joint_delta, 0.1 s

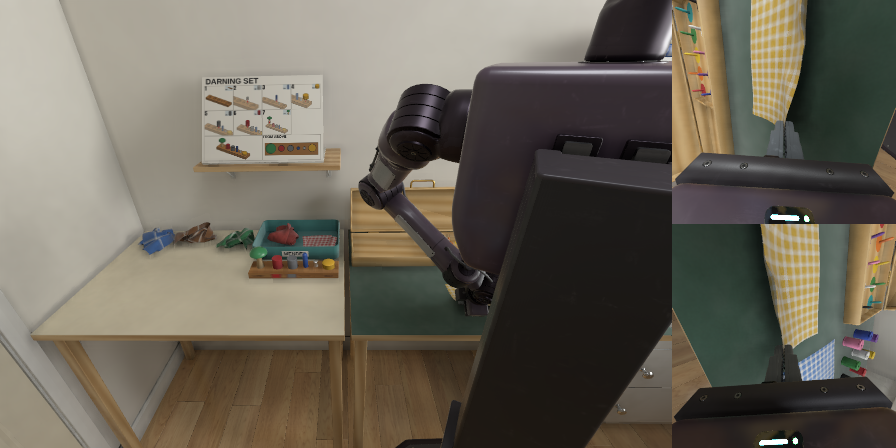R joints 46 44 -109 101 9 -41 -14, 421 -91 833, 56 26 -79, 71 33 62, 2. L joints 44 30 -120 104 21 -87 27, 330 110 834, 57 26 -78, -70 -33 -63, 2. Torso joints 879. Base. Camera -458 94 1482, 76 43 -48, 48 -88 -2

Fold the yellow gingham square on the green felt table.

R483494459480604523455499 L511455447467516478536501 B500500500
